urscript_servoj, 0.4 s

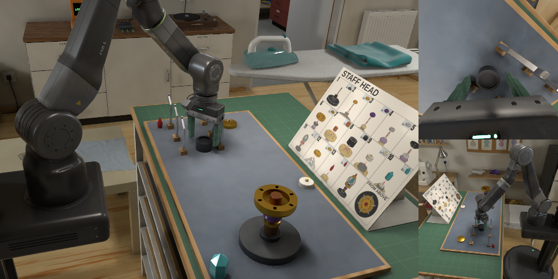R joints -26 39 98 0 43 165, 486 133 915, -1 0 -100, -65 76 0, 78. Torso joints 490. Base. Camera 146 -908 1539, 28 82 -50, 95 -30 4
servoj([-0.4467, 0.6807, 1.7080, 0.0043, 0.7561, 2.8729])
rq_move(73)
set_torso([0.490])
set_base([0.000, 0.000, 0.0000])

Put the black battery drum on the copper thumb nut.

servoj([-0.4419, 0.7027, 1.7138, 0.0042, 0.7276, 2.8680])
set_base([0.000, 0.000, -0.0002])
